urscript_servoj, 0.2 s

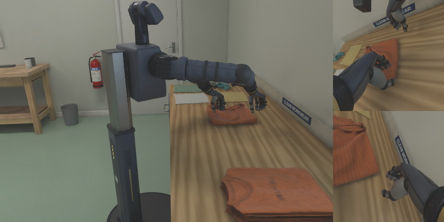R joints 84 42 -104 84 57 -43 42, 652 -221 919, 2 -9 -100, 96 28 -1, 40, tips 15 19 124, 21 74 125, 4 74 125, -12 75 122, -28 77 109. L joints 70 7 -95 101 32 -86 102, 476 -95 920, 0 -11 -99, -100 -3 0, 40, tips 15 -19 124, 21 -74 125, 4 -74 125, -12 -75 122, -27 -76 109. Torso joints 750. Base. Camera -522 -1322 1490, 44 83 -34, 88 -48 -4
servoj([1.4584, 0.7382, -1.8154, 1.4743, 1.0016, -0.7588, 0.7302]) # right
rq_move(149) # right
set_thumb([0.015, 0.019, 0.124]) # right
set_index([0.021, 0.074, 0.125]) # right
set_middle([0.004, 0.074, 0.125]) # right
set_ring([-0.012, 0.075, 0.122]) # right
set_little([-0.028, 0.077, 0.109]) # right
servoj([1.2283, 0.1296, -1.6585, 1.7651, 0.5553, -1.5063, 1.7719]) # left
rq_move(149) # left
set_thumb([0.015, -0.019, 0.124]) # left
set_index([0.021, -0.074, 0.125]) # left
set_middle([0.004, -0.074, 0.125]) # left
set_ring([-0.012, -0.075, 0.122]) # left
set_little([-0.027, -0.076, 0.109]) # left
set_torso([0.750])
set_base([0.000, 0.000, 0.0000])

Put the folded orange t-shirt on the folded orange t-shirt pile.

servoj([1.4471, 0.7434, -1.8339, 1.4330, 1.1005, -0.5962, 0.5672]) # right
rq_move(148) # right
set_ring([-0.012, 0.074, 0.122]) # right
servoj([1.2192, 0.0831, -1.6781, 1.7340, 0.5199, -1.6119, 1.8412]) # left
rq_move(148) # left
set_little([-0.027, -0.077, 0.109]) # left
set_base([0.000, 0.000, -0.0004])
